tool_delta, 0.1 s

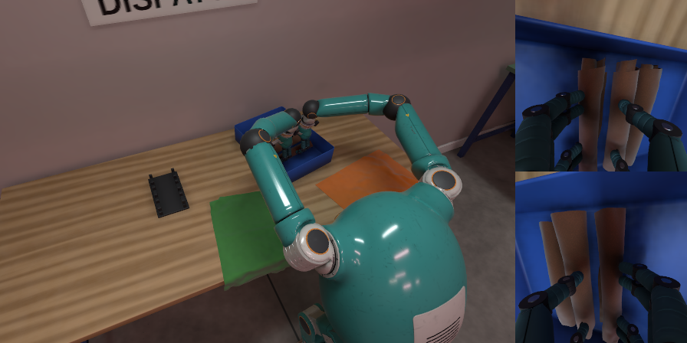R 176 929 1057, -16 96 23, 58 28 -77, 50, tips 0 -34 145, 12 33 147, -12 33 147. L 93 927 998, -17 96 22, -59 -27 76, 48, tips 0 33 146, 12 -31 146, -12 -32 147. Base. Camera 977, 1 72 69, 100 -1 0

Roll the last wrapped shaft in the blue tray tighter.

R501494499501500500499t500500500i500500500m500499499 L500505499499500500499t500500500i500500500m500501500 B500500500
